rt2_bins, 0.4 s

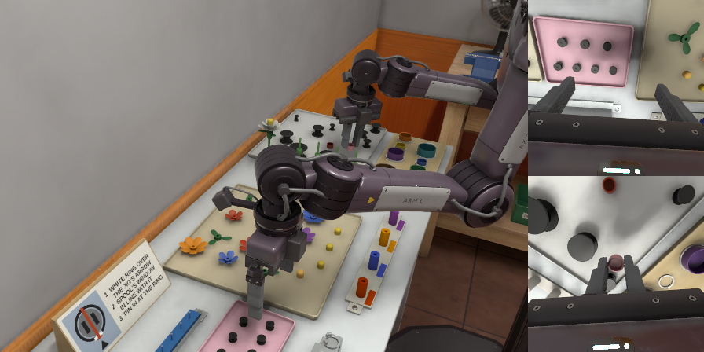R 433 -123 70, 8 -7 -99, -70 -71 0, 21. L 379 482 92, 0 0 -100, 0 -100 0, 110. Base. Camera 149 1059 662, 35 -79 -51, -90 -43 5

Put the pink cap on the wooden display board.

0 64 116 120 129 128 101 215 128 128 128 128 128 128 0 128 128 128
